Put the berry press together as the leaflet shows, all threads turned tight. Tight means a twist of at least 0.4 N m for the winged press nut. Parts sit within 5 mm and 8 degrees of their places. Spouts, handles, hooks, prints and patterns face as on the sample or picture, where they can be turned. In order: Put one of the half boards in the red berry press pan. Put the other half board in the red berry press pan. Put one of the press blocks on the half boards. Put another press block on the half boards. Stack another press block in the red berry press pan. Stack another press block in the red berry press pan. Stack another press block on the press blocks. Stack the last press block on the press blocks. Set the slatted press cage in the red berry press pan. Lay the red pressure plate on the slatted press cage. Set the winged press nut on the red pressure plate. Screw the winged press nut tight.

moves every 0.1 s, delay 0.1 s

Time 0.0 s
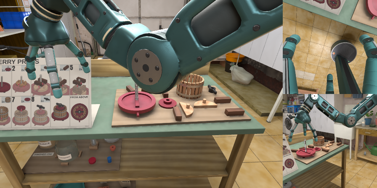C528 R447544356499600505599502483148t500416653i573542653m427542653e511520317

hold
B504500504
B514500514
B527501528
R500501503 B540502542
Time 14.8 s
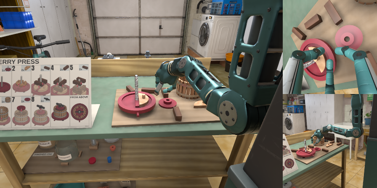C528 R530588428481586548536552422030t500477652i520511652m480512653e558549320

R550497501502516500500
R550496502497515500500
R547496502492513501500
R542497502488510503500
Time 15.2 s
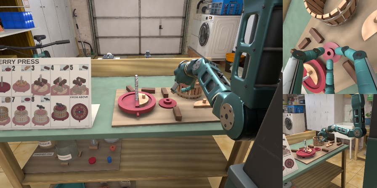C528 R552587429492586551517552416030t500477652i520511652m480512653e554549320

R537497503485508505500
R531497503484505506500
R527498502483504506500
R524498502483503507500
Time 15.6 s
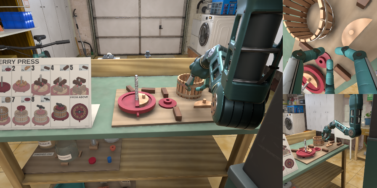C528 R567586430489594532505532405030t500477652i520511652m480512653e556550335

R522498502483502507500
R520498502483502507500
R518498502483502508500
R518499502483501508500
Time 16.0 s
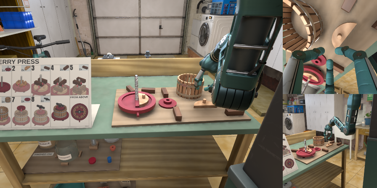C528 R576585430480598507499507400030t500477652i520511652m480512653e564548352

R517501502484501507500
R513506501488501506500
R509511500491500504500
R505513500495500502500
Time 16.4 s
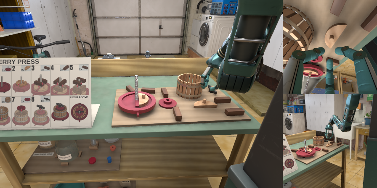C528 R582587430470594487498485401030t500477652i520511652m480512653e571543364

R502511500
R500507500
hold
hold
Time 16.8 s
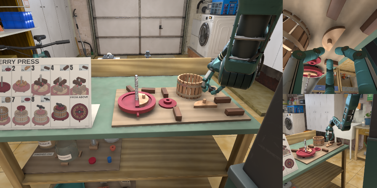C528 R583591430469594484498482402030t500477652i520511652m480512653e571543364

hold
R499504500
R498509500
R497516499
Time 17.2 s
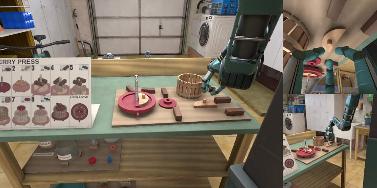C528 R583593430469594484498482402030t500477652i520511652m480512653e571543364

R496521499
R496521499
R497518499t500503500i499499500m503498500
R498512499t500508500i494496500m508496500
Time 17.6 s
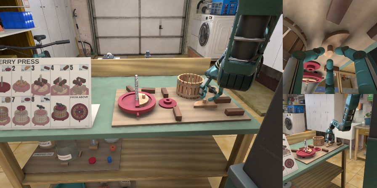C528 R581601430469594484498482402029t500477652i520511652m480511653e570544363

R499507499t500512500i491495500m510494500
Rt500507500i491495500m505497499
R500501500t500505500i496498500m505497499
Rt500503498i497498498m504498498
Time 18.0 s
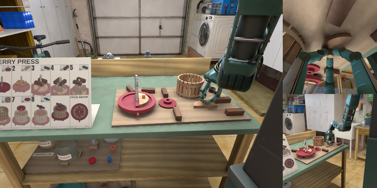C528 R581603430469594484498483402013t500486652i514508652m488507653e570544362

Rt500507496i492496495m509495495
Rt500510494i488493492m513492492
Rt500511495i487492492m514492492
Rt500510495
hold
R500499500
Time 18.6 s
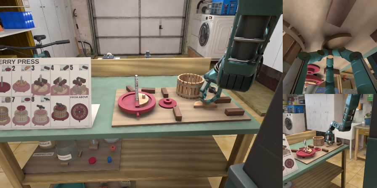C528 R581603430469594484498483402011t500487652i513508652m489506652e570544362

R500494500
R499487500500499500500
R496477500500498500500
R490468500500496500500
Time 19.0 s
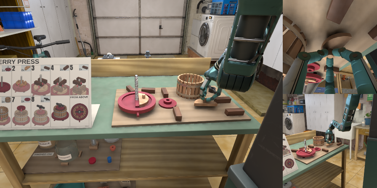C528 R580598430469594484499483402011t500487652i513508652m489506652e569544362

R480463501500491500500
R471462501500487501500
R465461501499484501500
R461462501499483500500
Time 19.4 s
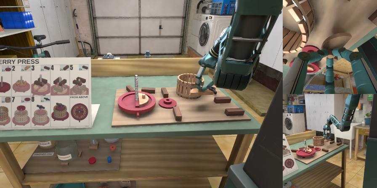C528 R569581429473594479517483403011t500487652i513508652m489506652e567544365

R459463501499482500500
R458464500500482501500i487492493m512493494
R459466500501482501500
R459469500502482501500
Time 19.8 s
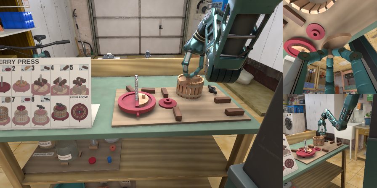C528 R551566429480594473542483411011t500487652i513508652m489506652e562541372

R460473501503482501500
R460477500505482501500
R461480500506483501500
R460483500505483501500i487491492m512493493
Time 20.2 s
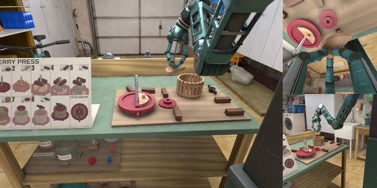C528 R534555428487596475565490425011t500487652i513508652m489506652e554538377

R459486500503482501500
R459490500502482500500i487491492
R459493500500482500500i487491492
R459496500498482499500i487491492
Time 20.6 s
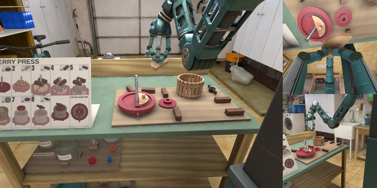C528 R516550428494597475583492445011t500487652i513508652m489506652e545534382

R460499501496482498500i487491492
R460502501494483497500i487491492
R460505500495483497500i487491492
R460507500496482498500i487491492
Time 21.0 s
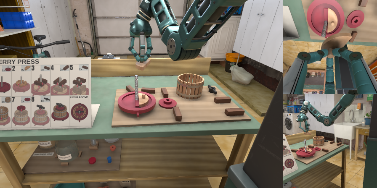C528 R498551427506595468594484470011t500487652i513508652m489506652e533527388

R460509501497482499500i487491492
R460512500499483500500i487491492
R466520500500486500500i487490492
R475528500501489500500i487490492
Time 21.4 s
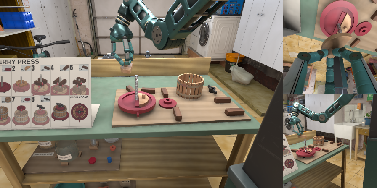C528 R482557427516593468598482496011t500487652i513508652m489506652e522519390

R487537500501493501500i488490492
R497543500i488490492
R507543501i488490492
R513539501i488490492
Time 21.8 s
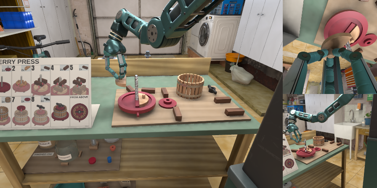C528 R479575427518593469598482502011t500487652i513508652m489506652e521520389

R516533501i488490492
R516528501i488490492
R513520501i488490492
R509513500i488490492
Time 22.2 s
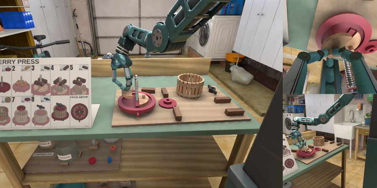C528 R486587428517594469598482502011t500487652i513508652m489506652e525523388

R504506500500499500500i488490492
Ri488490492
Ri488490492
Ri488490492
R500500500i488490492m511494494
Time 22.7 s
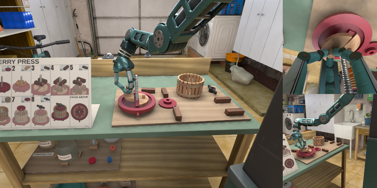C528 R487589428517594469598482503011t500487652i513508652m489506652e526523388

R500503500501500500500i488490492
R500507500t501511495i488489492
R501511499501500500500t501511495i488489492
R501512499502500500500t501511495i488489492
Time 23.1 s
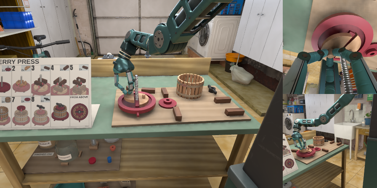C528 R487592428517594471598482502011t500487652i513508652m489506652e526524388

R502512500t501511495i488489492
R502509500i488489492
R502505500i488489492
R502502500t501508496i491492494m508495495
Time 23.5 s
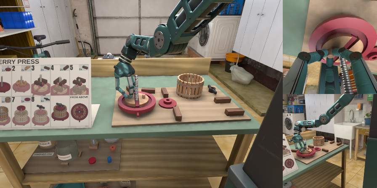C528 R488596428517594472598482502011t500487652i513508652m489506652e526524388

Rt500503499i497497499m503498499
Rt500499500i501500500m499500500
R501499500t500499500i501501500
R500497500t500501499i499500499m501500499
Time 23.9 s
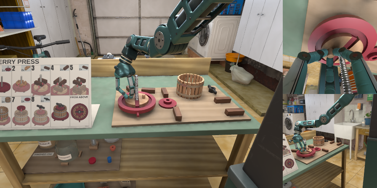C528 R488596428517594472598482502015t500485653i515509652m487507653e526524388

R500496500t500500499i500500499m500500499
R500495500t500497500i502501500m497502500
Rt500492500i506503500m493504500
hold
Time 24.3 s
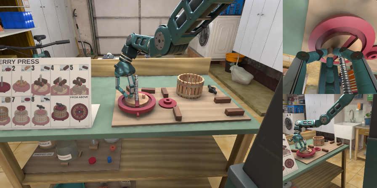C528 R488594428517594472598482502020t500482652i517510652m485509652e526525387

Rt500496500i503502500m496502500
Ri499500500
R500499500i499499500
R500495500e501496499
R500488500e501488499
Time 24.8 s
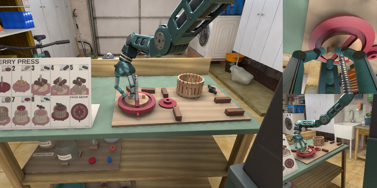C528 R488594428517594472598482502027t500478652i519511652m481511652e527524387

R500480500e501483499
R500475499e501483498
R501478499e501482499
R500481500e501480500
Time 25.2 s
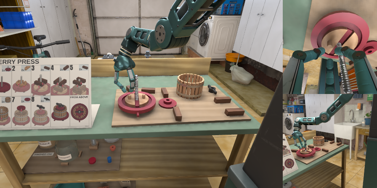C528 R488585428517594472598483502027t500478652i519511652m481511652e527517387

R500482500e500480500
R500484500e500480500
R500490500e500483501
Re500491501
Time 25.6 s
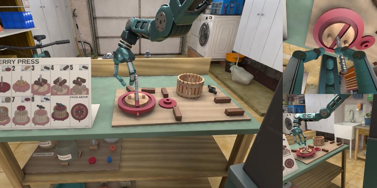C528 R488578428517594472598482502027t500478652i519511652m481511652e527508387

R500500500
hold
hold
R500499500i501500500m499501500
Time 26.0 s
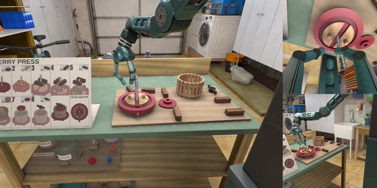C528 R488578428517594472598482502027t500478652i519511652m481511652e526508387

R500494501t500494500i506503500m494503500
R500488501500500501500t500488500i510506500m489506500
R501481502502501502500t500484500i514508500m486508500
R505477501504501503500t500482500i516509500m484509500
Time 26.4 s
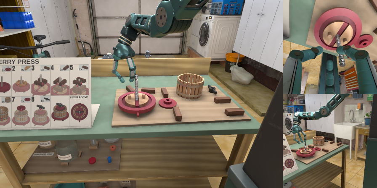C528 R488573428516595473599484501048t500467653i527516652m472516652e528509386

R512478499507501504500t500482500i517510500m484509500
R519482495511502506500t500482500i517510500m483510500
R524486492514503507500t500483500i516509500m484509500
R527489491515503508500
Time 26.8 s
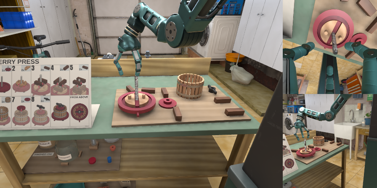C528 R495565427506599488600493496093t500445653i547527653m453527653e537520375

R528490491516503508500
R529491492516503507500
R531491491516503507500
R533491490517503506500
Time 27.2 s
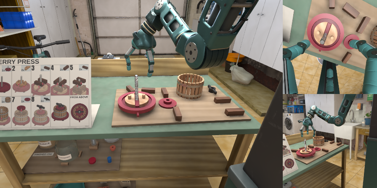C528 R508560425493599512599508492105t500439653i553530652m448530653e548529358

R537491489517503505500
R541491488517504504500
R543493488516505502500
R545495488514505500500
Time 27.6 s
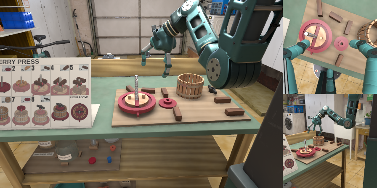C528 R525556421488592538598517489105t500439653i553530652m448530653e555533337

R547498487511505498500
R549502487508506497500
R550506488505507495500
R550509488501507494500
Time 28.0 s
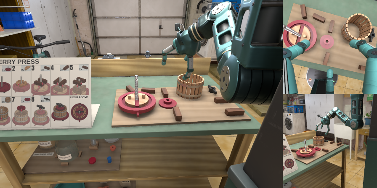C528 R547556416495586551597516483105t500439653i553530652m448530653e553533323

R550513488497507494500
R550516489494508494500
R549520489491507495500
R548522490489507496500
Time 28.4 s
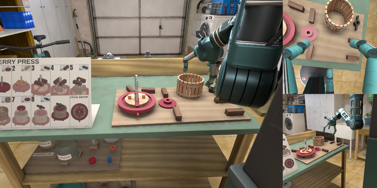C528 R569563411506589545596507472105t500439653i553530652m448530653e551533326

R547524490487507498500
R546526490487506500500
R545528490487506503500
R544529490487505505500
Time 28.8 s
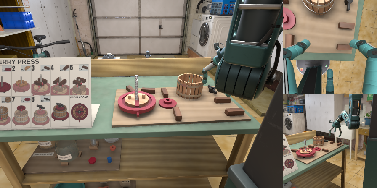C528 R589574407509596527593501463105t500439653i553530652m448530653e558533336

R543529491488504506500
R541530491490504507500
R533530493492504506500
R523528495494503504500
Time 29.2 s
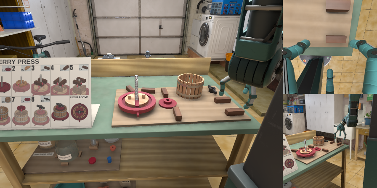C528 R607588403501599511590504457105t500439653i553530652m448530653e571531347

R512522497496501502500
R503515498
R499507500
R499502500
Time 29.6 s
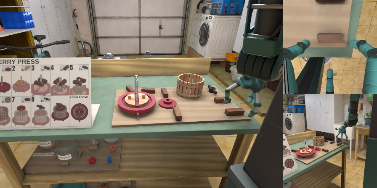C528 R610595402499600508590505456105t500439653i553530652m448530653e575530349

hold
hold
R500504500
R500509501
R500515501
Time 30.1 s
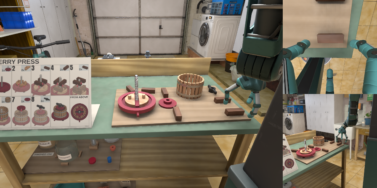C528 R610596402499600508590504456105t500439653i553530652m448530653e575530349

R501520501t500504500i497498500m502499500
R501520502t500510500i492496500m507496500
R500517502t500513500i489494500m510494500
R500511501t500509500i489494500m510494500
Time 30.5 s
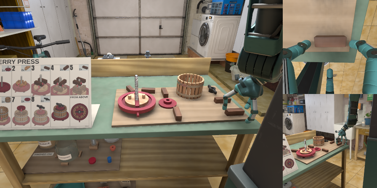C528 R610604403499600508590504456095t500445653i548528652m451528653e577529351

R500506500t500494500i499500500m501500500
Rt500497500i495497500m502499500
Rt500502499i491495499m505497499
Rt500507500i489493499m509495499
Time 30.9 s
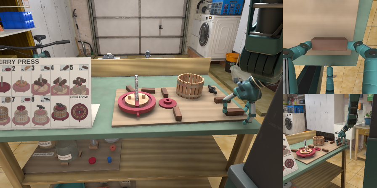C528 R610607403499600508590504456088t500444653i544526652m456525653e578528352

R500500500
Rt500512499i487492498m509495498
Rt500513499m507496499
Ri487492498
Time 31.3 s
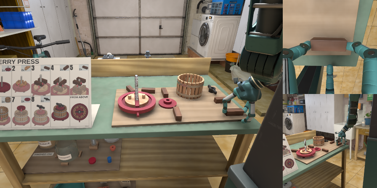C528 R610607403499600508590504456078t500446653i542524652m467519651e578528352

R498495500
R494490501
R483486503
R470484503
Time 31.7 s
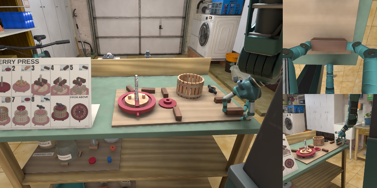C528 R608604403499600508590504456075t500446653i542524652m470517651e574530350

R457486505
R448489506
R445491506
R445491507500500500500
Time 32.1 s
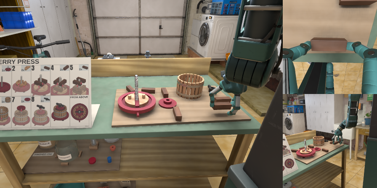C528 R588598405500600508590504456075t500446653i542524652m470517651e562533341

R445491507
R446491506
R446491506
R445491507
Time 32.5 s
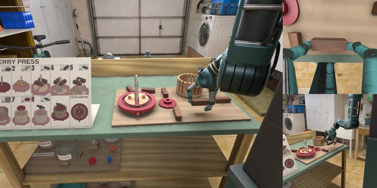C528 R564594407500600507590503456075t500446653i542524652m470517651e556533333

R445492507
R446492507
R446491507
R445491508501499501500
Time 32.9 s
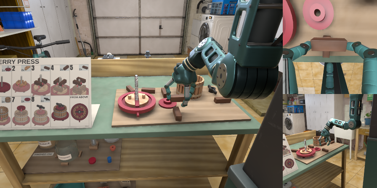C528 R540590409500600507590503456075t500446653i542524652m470517651e556533332

R445491508
R446491508
R446492508
R448494507
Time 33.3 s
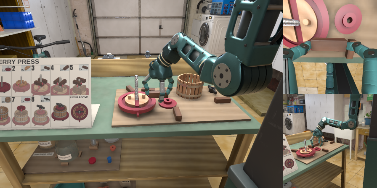C528 R516586412500600508590503457075t500446653i542524652m470517651e554533339

R458500506
R470506506
R484510504
R494511502
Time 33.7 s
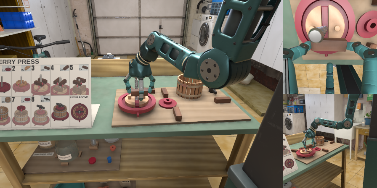C528 R499587414500600508590503457075t500446653i542524652m470517651e549532345

R499507501
R500502500500500500500
hold
hold
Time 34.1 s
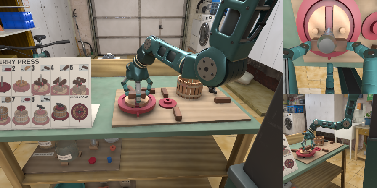C528 R498590414500600508590504457075t500446653i542524652m470517651e549532346

R501503500500499500500
R501507500
R501511500500499500500i487491498
R500512501
